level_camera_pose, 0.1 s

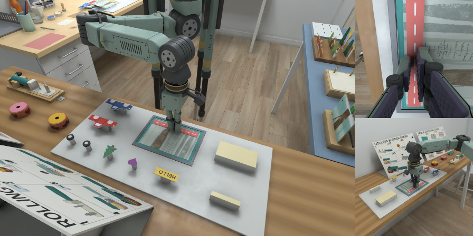R 2 474 462, 0 100 0, -39 0 -92, 7. Base. Camera 496, 1 69 72, 100 -2 0
R501619365500600500461500408007 B500500500

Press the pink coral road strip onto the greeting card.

R501617365500600500461500408013
